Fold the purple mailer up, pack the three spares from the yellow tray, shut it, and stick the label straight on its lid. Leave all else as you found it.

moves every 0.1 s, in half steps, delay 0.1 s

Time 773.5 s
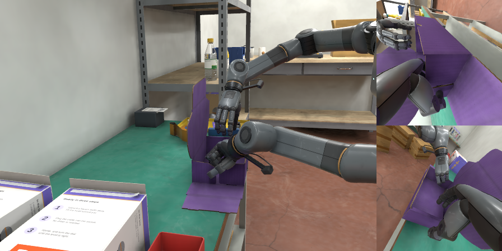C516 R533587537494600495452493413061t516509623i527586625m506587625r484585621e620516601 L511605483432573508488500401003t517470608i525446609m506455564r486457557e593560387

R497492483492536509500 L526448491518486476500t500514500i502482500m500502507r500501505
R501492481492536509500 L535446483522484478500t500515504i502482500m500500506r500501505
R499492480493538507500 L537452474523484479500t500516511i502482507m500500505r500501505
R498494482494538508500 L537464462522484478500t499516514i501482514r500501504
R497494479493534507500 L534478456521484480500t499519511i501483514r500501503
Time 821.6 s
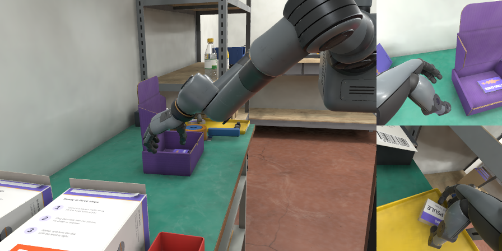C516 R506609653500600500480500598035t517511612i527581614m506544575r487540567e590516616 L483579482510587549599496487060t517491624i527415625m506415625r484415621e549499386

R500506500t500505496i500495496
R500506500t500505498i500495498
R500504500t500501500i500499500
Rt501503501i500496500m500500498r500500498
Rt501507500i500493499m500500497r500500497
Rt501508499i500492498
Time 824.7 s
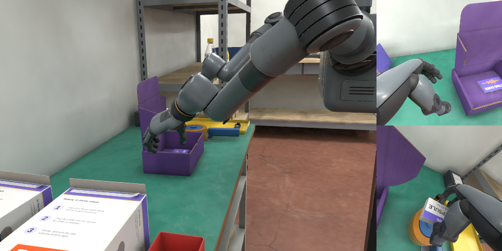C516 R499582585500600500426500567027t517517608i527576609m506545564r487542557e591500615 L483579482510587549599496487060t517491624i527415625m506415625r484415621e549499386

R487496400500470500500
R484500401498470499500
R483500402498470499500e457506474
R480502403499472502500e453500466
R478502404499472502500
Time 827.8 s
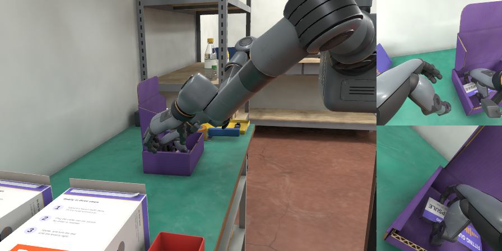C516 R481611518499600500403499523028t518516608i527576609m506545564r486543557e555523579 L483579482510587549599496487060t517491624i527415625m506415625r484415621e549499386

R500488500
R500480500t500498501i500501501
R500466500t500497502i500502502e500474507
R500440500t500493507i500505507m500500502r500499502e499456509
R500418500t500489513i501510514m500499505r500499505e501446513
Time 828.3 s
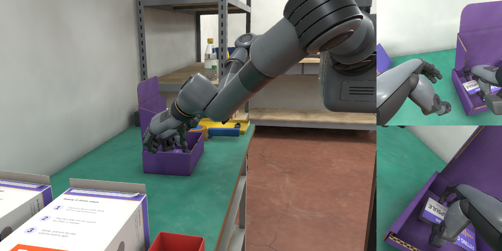C516 R481605518499600500403499523032t518513609i527580611m506545564r486543557e555520580 L483579482510587549599496487060t517491624i527415625m506415625r484415621e549499386

R500408500t500487513i501510513m500500506r500497507
R506414506m500500506r500498507
R527442535i500504502m500500506
R549474567r500500503e544466568
R560490583t499499500m500500503
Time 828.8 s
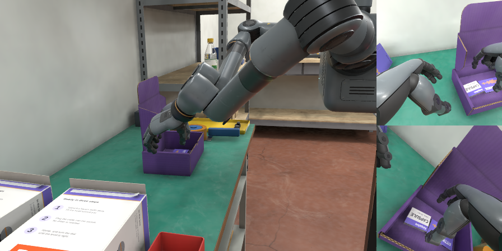C516 R487585525499600500403499523053t518499624i528593625m506544573r487540565e561506591 L482579481510586549599496487060t517491624i527415625m506415625r484415621e549499386

R562494587499502497500i500501500
R559496588m500500501
R558498586501504498500e572484565
R557500588500504500500e578482559
R557500588500504500500e583484553
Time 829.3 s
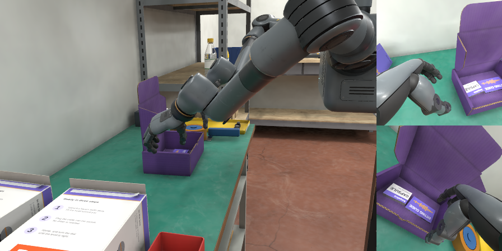C516 R501583546499600500403499525054t517499624i528594625m506544575r487540566e576502606 L483579482510586549599496487060t517491624i527415625m506415625r484415621e549499386

R556502590e585488545
R551500589501502498500
R551502589501504498500
R553504590
R550504591500504500500
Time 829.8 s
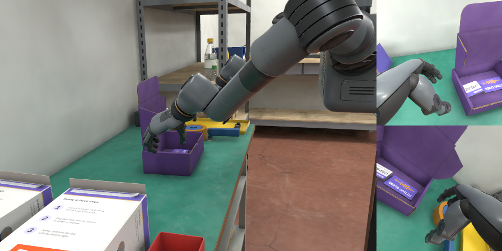C516 R515584571500600500404499528054t517499624i528594625m506544575r487540566e600499618 L483579482510586549599496487060t517491624i527415625m506415625r484415621e549499386

R550504591500504500500
R550504591498504499500
R549504593500504500500
R549506593500504500500
R550504591500504500500
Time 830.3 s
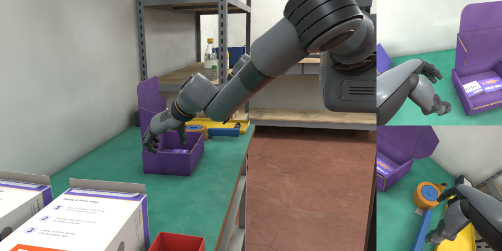C516 R529585595499600500405499531054t517499624i528594625m506544575r487540566e625497621 L483579482510586549599496487060t517491624i527415625m506415625r484415621e549499386

R550504591501504498500
R550504591501504498500
R547502591500504500500
R550502591
R550502591500504500500
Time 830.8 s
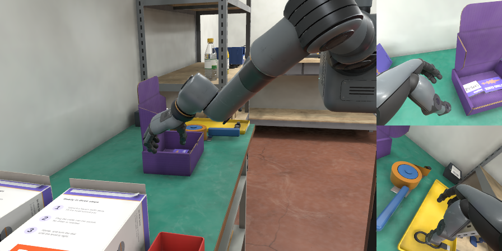C516 R543586623499600500406500534054t517499624i528594625m506544575r487540566e645493616 L483579482510586549599496487060t517491624i527415625m506415625r484415621e549499386

R547500584e534494484
R529500553e520500492
Re508504498
hold
hold
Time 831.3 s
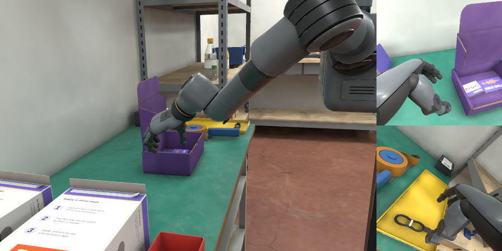C516 R550586634499600500407499536054t517499624i528594625m506544575r487540566e650492614 L483579482510587549599496487060t517491624i527415625m506415625r484415621e549499386

R489534488
R479568477500502500500
R482586481
R491584489500500500500
R499562494
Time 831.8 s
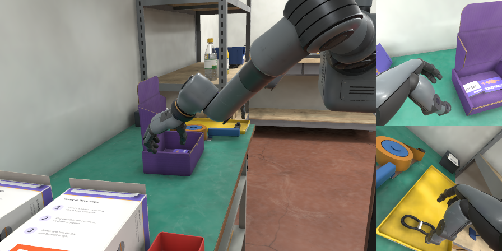C516 R547600631500600500407500537054t517499624i528594625m506544575r487540566e641495618 L483579482510587549599496487060t517491624i527415625m506415625r484415621e549499386

R502534497
R501520498
R498518499
R498512499
hold
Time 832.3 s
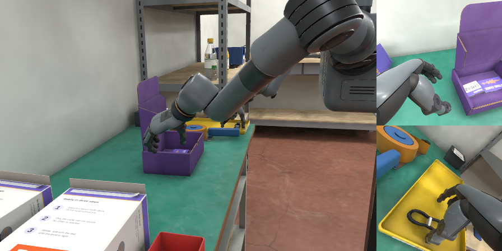C516 R546609630499600500407499536054t516498624i528593625m506544575r487540566e634499621 L483579482510586549599496487060t517491624i527415625m506415625r484415621e549499386

hold
R502504501t501502500i500498500
R502502501t501505499i500496499
R500504500
R500506500t500506497i499494497
R502508501t500507494i499493494
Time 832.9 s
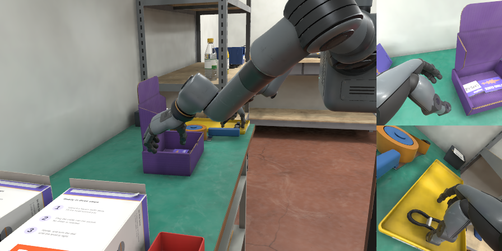C516 R546609630499600500407499536050t517501623i528591624m506544575r487540566e634499621 L483579482510586549599496487060t517491624i527415625m506415625r484415621e549499386

R502512501t500507493i499494493
R499512502t500506493i500496493
R497512501t500506493i500496493
R497512501t500506493i500495493
R497510501t501506494i500495494
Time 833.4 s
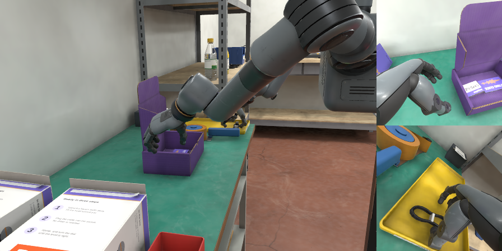C516 R547611630500600500407500536036t517510612i527581613m506544575r487540566e633500621 L483579482510586549599496487060t517491624i527415625m506415625r484415621e549499386

R499508502t500505497i499495497
R499508502t500505498i500495499
Rt500504499i500495500
Rt500505500i500495500
Rt500504500i500495500
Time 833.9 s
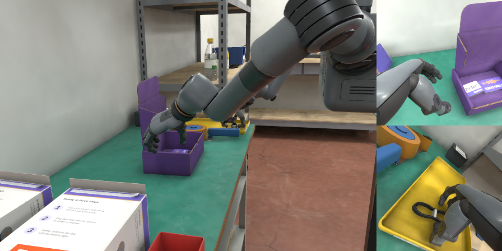C516 R546613630499600500407499536025t517518607i526574609m506544575r487540566e632501621 L483579482510586549599496487060t517491624i527415625m506415625r484415621e549499386

Ri500495500
Rt500503500i500495500
Ri500496500
Rt500503500i500496500
Rt500503501i500496501
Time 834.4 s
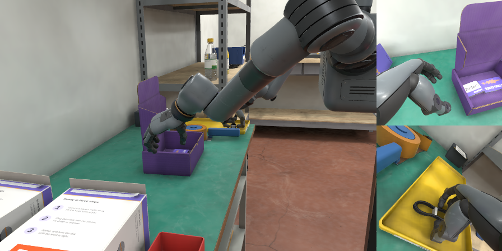C516 R547613630499600500407499536016t517522607i526566608m506544575r487540566e632501621 L483579482510586549599496487060t517491624i527415625m506415625r484415621e549499386

Rt500504501i500496501
Rt500499500i500500501
Rt500503499i500497498m500500499r500500499
Rt501507497i500493496m500500497r500500497
Rt501511497i499491495
Rt501509498i499491496m500500497r500500497
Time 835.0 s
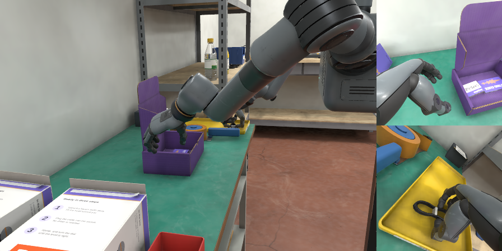C516 R546613630499600500407499537013t517525607i526564608m506544574r487540565e632501621 L483579482510586549599496487060t517491624i527415625m506415625r484415621e549499386

Rt501510497i499489495m500500497r500500497
R500496500m500500497
R500488500m500500497r500500497
R497478501
R500468500m500500497r500501497
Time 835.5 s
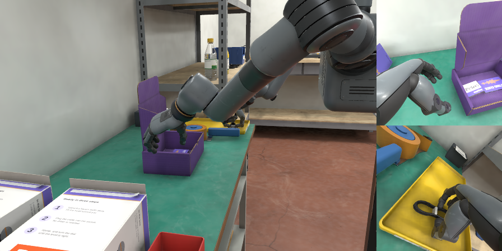C516 R546612630499600500407500536012t517526607i526565609m506544569r487540561e632500621 L483579482510587549599496487060t517491624i527415625m506415625r484415621e549499386

R501454498
R496442495
R479442467500496500500m500500497r500501498
R462446438500494500500
R453452423501490498500
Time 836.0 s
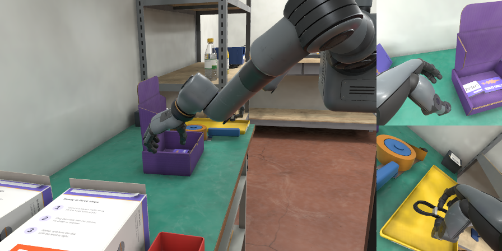C516 R545599628499600500407499536012t517526607i526565609m506544566r487541558e638495619 L483579482510587549599496487060t517491624i527415625m506415625r484415621e549499386

R451456419501484498500
R450460416500482500500
R450464416500484500500
R448468415500482500500
R447474414500482500500
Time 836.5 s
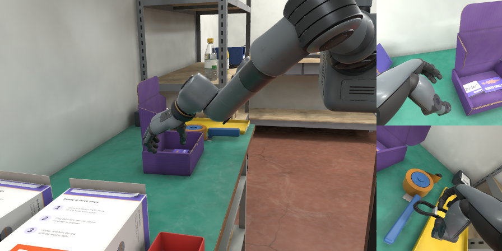C516 R532588606500600500403500523012t517526607i526565609m506544564r487542556e632495620 L483579482510587549599496487060t517491624i527415625m506415625r484415621e549499386

R448478412499482502500
R448482412499482502500
R448486412500482500500
R445490413500482500500
R443496412500482500500e413500486
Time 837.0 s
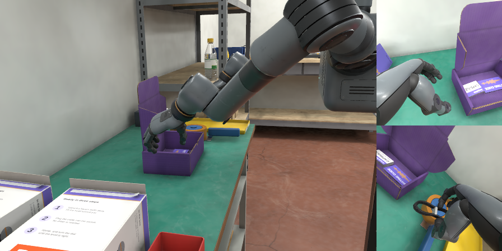C516 R518582582500600500400500506012t517526607i526565609m506544564r487542556e615495621 L483579482510587549599496487060t517491624i527415625m506415625r484415621e549499386

R442498414500482500500e411500479
R441500415499482502500e414506474
R441502415499482502500e416508468
R438504416499486502500e414508460
R436506419500492500500
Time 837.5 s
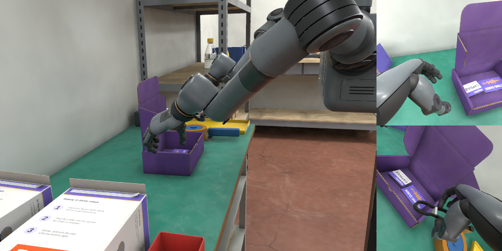C516 R502582559500600500401500489012t517526607i526565609m506544564r487542556e591496615 L483579482510587549599496487060t517491624i527415625m506415625r484415621e549499386

R435508421500496500500
R438508427
R462504456
hold
R501498503
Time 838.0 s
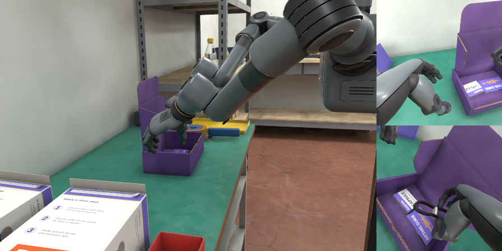C516 R486584539501600500401501485012t517526607i526565609m506544564r487542556e571500602 L482579481510586549599496487060t517491624i527415625m506415625r484415621e549499386

hold
R502508501
R500544500
R500580500e484550492
R501600503e483562489
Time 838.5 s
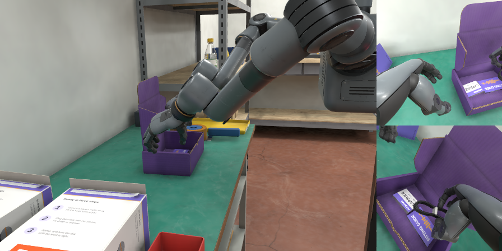C516 R487588540500600500401500485012t517526607i526565609m506544564r487542556e571503602 L483579482510586549599496487060t517491624i527415625m506415625r484415621e549499386

R500596500
R503570499
R501536498
R500522500
R500520500
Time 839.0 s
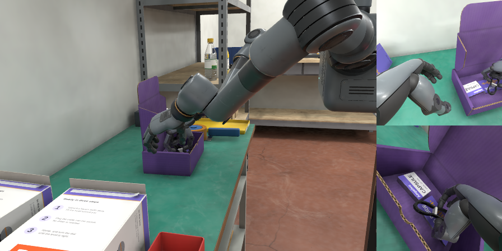C516 R487608540500600500401500485012t517526607i526565609m506544564r487542556e568517600 L482579482510587549599496487060t517491624i527415625m506415625r484415621e549499386

R501514503
hold
hold
R500500500t501505499i500494498 Lt500506500i501494500m500495500r500495500
R500496500t500499500i500499500 Lt500510500i501490500m500490500r499490500
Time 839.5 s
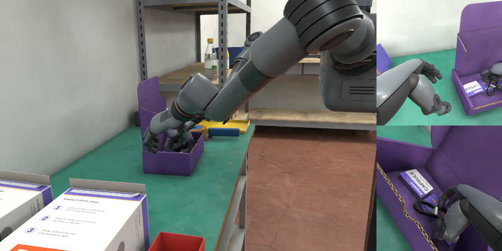C516 R487611540500600500401500485012t517526607i526565609m506544564r487542556e568519600 L483579482510586549599496487060t517491624i527415625m506415625r484415621e549499386

R500492500i500501500
R500488500t500498500i500502500
R500478500t500498500i500502500
R500466500t500497500i500503499
R500442500t500492500i501509499m500499504r500499504e503452507
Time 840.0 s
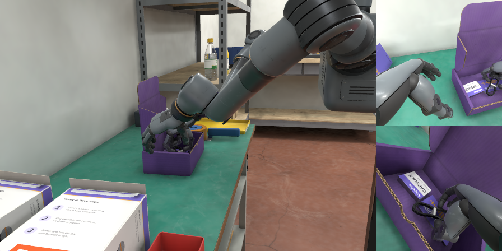C516 R486606540500600500401500485016t517523608i526568609m506544564r487542556e569516601 L483579482510587549599496487080t517501624i528405625m506405625r483405621e549499386

R501420498i501509500m500499507r500498506e506434506
R500408500m500499507r500498506
R500414500m500500506r500499506
R500440500500508500500m500501505
R500470500500518500500r500500503
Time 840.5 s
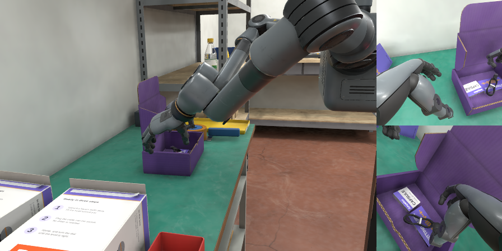C516 R487586540500600500401499486027t517516608i527577609m506543572r487540564e571503602 L483579482510586549599496487080t517501624i528405625m506405625r483405621e549499387

R502486501500524500500
R505486503498522499500 L502498504497500501500
R523482527486516500500 L521496523488506504500
R544478553471510504500e579494562 L537496546478514507500
R546482572463508504500 L545500559474516509500
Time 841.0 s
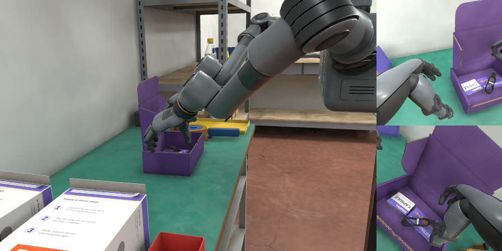C516 R490581543499600493400499503028t517516608i527577609m506544575r487540566e574501605 L485579484510589544599497484080t517501624i528405625m506405625r483405621e548499387

R537484575462506503500 L544504563474516509500
R521490574463506504500 L538510559474518509500
R508492570463506504500r500500501 L534514557473518508500
R502496573462506503500 L531516559472516510500
R498496575463506504500 L528516562474516509500e445506569
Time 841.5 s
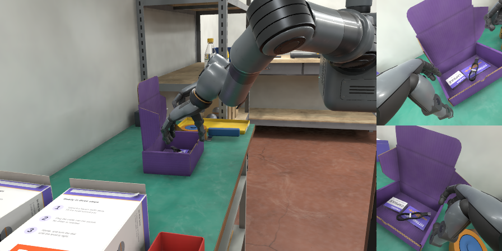C516 R496577562493591459401497510028t517516608i527577609m506544575r487540566e597501618 L496581500506598519595500468080t517501624i528405625m506405625r483405621e536501397

R495496566468506505500 L523512559477514509500e451500566
R491496554472506503500 L518508548480512508500e461498565
R487494552473506504500e459430468 L514506540484510506500
R488490564471508504500e471464478 L507504522491506503500
R497496563469506503500e486502496
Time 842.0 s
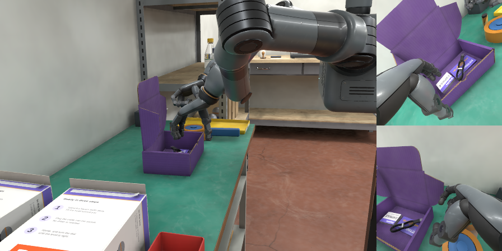C516 R494576578487575435401497517028t517516608i527577609m506544575r487540567e597490615 L501584512500600500591500458080t517501624i528405625m506405625r483405621e524501415

R501498539480502501500e496512502
Re499506502 L502500501
hold
hold
hold
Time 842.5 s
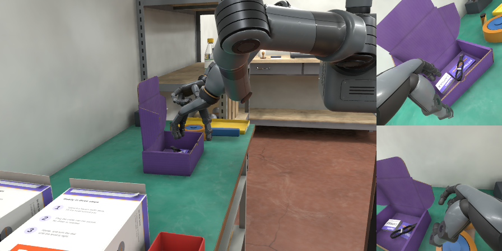C516 R493575584485567427402498519028t517516608i527577609m506544575r487540567e595490615 L501584513500600500591500458080t517501624i528405625m506405625r483405621e523501417

hold
R501500503
R502500501 L500500500
R500500500 L500500500
hold
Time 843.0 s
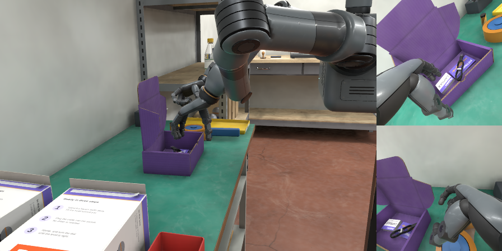C516 R493575584485567427402498519028t517516608i527577609m506544575r487540567e595490615 L501584513500600500591500458080t517501624i528405625m506405625r483405621e523501417

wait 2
Rt500499501i500502502m500500501
Rt500495508i500508510m500502514
Rt500485514i501519515m500513534
Rt500476513i502524511m500543546
Rt500478507i502519504m500554535
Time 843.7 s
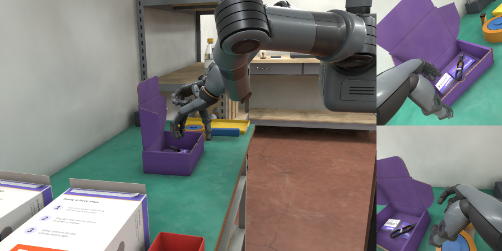C516 R493575584485567427402498519039t517511616i527587620m506545590r487540567e595490615 L501584513500600500591500458080t517501624i528405625m506405625r483405621e523501417

Rm500549516
Rt500494499m500527502
Rt500497499i500501500m500512499
hold
Rm500502500
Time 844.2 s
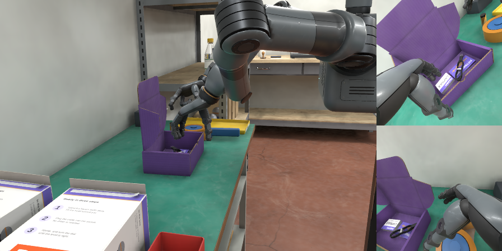C516 R493575584485567427402498519096t516487622i529606624m506606625r487540567e595490615 L501584513500600500591500458080t517501624i528405625m506405625r483405621e523501417

Lt500501500i500499500r500501500
Lt500504500i500495500m500497500r501511500
Lt500508499i501491499m500493500r503538488
Lt500510498i501494499m500490499r504551464
Li501494498m500491499r503541450
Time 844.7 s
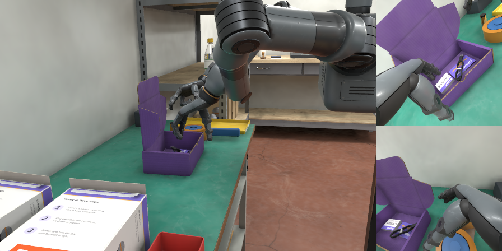C516 R493575584485567427402498519096t516487622i529605624m506607625r487540567e595490615 L501584513500600500591500458091t517507623i529398625m506400625r485431616e523501417

Lr501518463
Lr500504483
Li500499500r500501493
Lr500500495
hold
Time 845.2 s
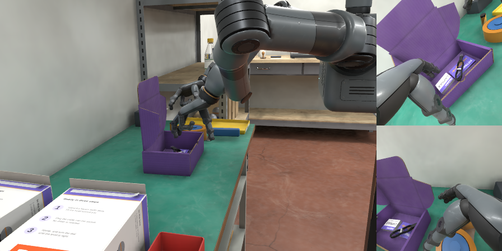C516 R493575584485567427402498519096t516487622i529605624m506607625r487540567e595490615 L501584513500600500591500458096t517513622i529393623m506393624r487461569e523501417

hold
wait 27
R467508509494502501500t500508502i500495501m500495500e472524496 L472502524t500489502i500504501m500505500
R433516521489502502500t500514502i499490501m500490500e446552491 L442506548i499509501m500511500
R417524524486502503500t500514502i499489501m500488500e438566485 L424516550t500490502i500504501m500503501
R416524526484504502500i499492499m500488500e440570479 L422528537t500483502i500505502m500507501r500499498
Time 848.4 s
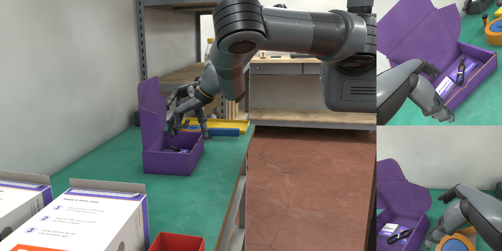C516 R487576586484564425402498519092t516493623i528599626m506602625r487540567e589495613 L495585518500600500591500458091t517505623i529399625m506398624r487460567e521502422

R421518522486504503500i499492499m500488500e440580475 L443550520t500499500i500504500m500504500r500499500
R423516514486504503500i499492500m500494500e440580465 L468570505t500494501i500506501m500505500r500500499
R429514491486504503500t500488498i500496500m500495500 L487586498t501485500i499510501m500509500r500500498
R435512464487502501500t500496499m500498500 L496586499t500504499i500499499m500501500r500500501
R453506440492502502500t500506500i500498500m500495500r500501498 L498564499t500502499i500498499m500502499r500500501
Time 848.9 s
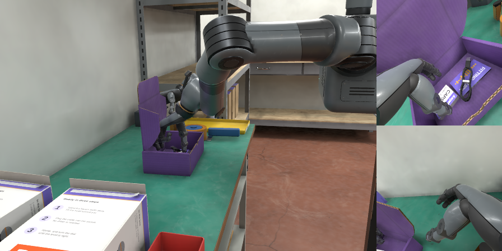C516 R465581590481553417402500522070t517500624i527586625m506588625r487540567e573515605 L483600523500600500590500457070t517493625i528407626m506406625r487460566e518512431

R472502431t500504500i500499500m500498500r500501500 L501538498t500513499m500496500
R488496453t500506499 L503524499i500499499e500512507
R497496483t500499500m500499500r500500501 L503520499m500498500
Rt500506500i500496499m500496499r500500499 L501520498
R497506501t500500499i500500499m500501500r500499500 Lm500497500
